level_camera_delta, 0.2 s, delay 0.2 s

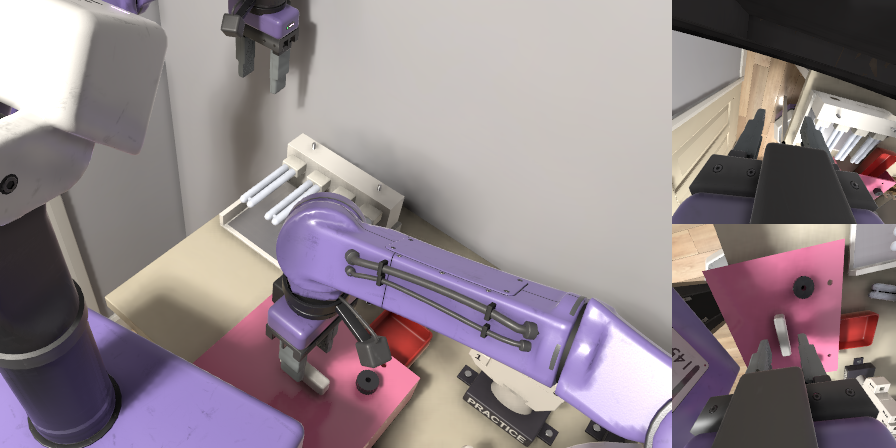R 36 638 350, 0 100 0, 64 0 77, 40. L -52 582 799, 0 100 0, 83 0 -56, 52. Base. Camera 749, 8 75 65, 99 -11 0

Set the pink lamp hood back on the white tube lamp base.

R499505499 B500500500
